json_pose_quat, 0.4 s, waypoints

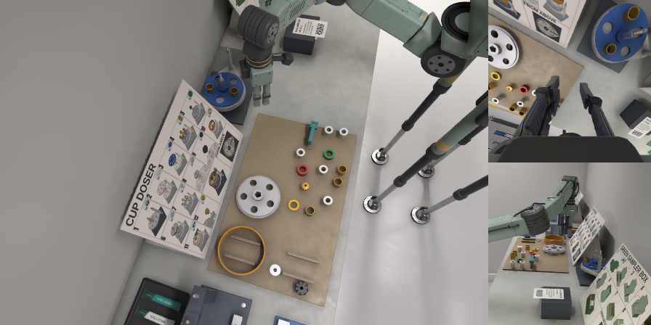R 700 258 206, 2 0 -100, 48 -88 1, 36. Base. Camera 537 753 961, 17 -35 -92, -95 -29 -7
{"arm": {"position": [0.700, 0.258, 0.206], "rotation": [0.003, 0.969, 0.248, 0.008], "gripper": 0.036}, "base": [0.000, 0.000, 0.000]}

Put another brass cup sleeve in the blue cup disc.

{"arm": {"position": [0.569, 0.298, 0.157], "rotation": [0.002, 0.907, 0.422, 0.001]}}
